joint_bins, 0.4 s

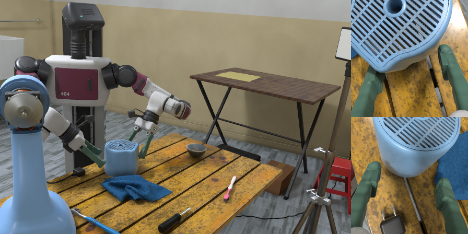R joints 55 -8 57 -133 98 -72, 470 128 65, -17 69 -71, 97 24 0, 78. L joints 11 61 113 -99 79 -22, 406 252 63, 38 -43 -82, -75 -67 0, 78. Torso joints 459. Camera 1526 240 568, -94 13 -31, 12 99 7

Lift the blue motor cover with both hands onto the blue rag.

128 125 123 127 124 127 200 138 112 127 115 142 132 200 128
